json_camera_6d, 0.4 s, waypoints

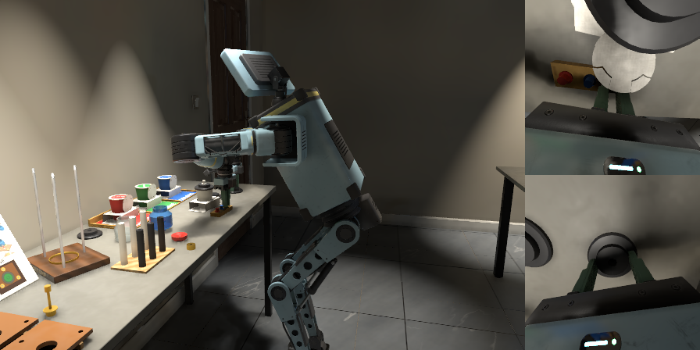R -143 64 2107, 0 98 22, 29 -21 94, 55. L -159 123 1792, 1 98 22, 44 -20 87, 13. Base. Camera 533, -1 -98 -21
{"right": {"position": [-0.143, 0.064, 2.107], "rotation": [-0.958, -0.059, 0.279, 0.285, -0.210, 0.935], "gripper": 0.055}, "left": {"position": [-0.159, 0.123, 1.792], "rotation": [-0.897, -0.085, 0.435, 0.443, -0.201, 0.874], "gripper": 0.013}, "base": [0.000, 0.000, 0.000]}

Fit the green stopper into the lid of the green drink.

{"right": {"position": [-0.144, -0.044, 2.083], "rotation": [-0.958, -0.056, 0.280, 0.285, -0.211, 0.935], "gripper": 0.051}, "left": {"position": [-0.164, 0.034, 1.760], "rotation": [-0.919, -0.074, 0.388, 0.395, -0.205, 0.896], "gripper": 0.011}, "base": [0.000, 0.000, 0.000]}
